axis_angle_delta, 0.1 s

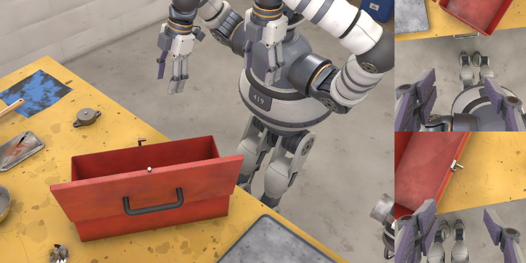R 364 -90 289, 26 -5 -96, -8 -100 3, 63. L 252 125 387, 0 0 -100, 0 -100 0, 65. Camera 898 638 993, -47 -53 -71, -75 66 -1

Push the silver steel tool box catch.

right position: 1.8 0.3 -2.6; rotation: -0.10 -0.96 -0.28 9.0; gripper: 2.3
left position: 0.0 0.0 0.0; gripper: 5.6
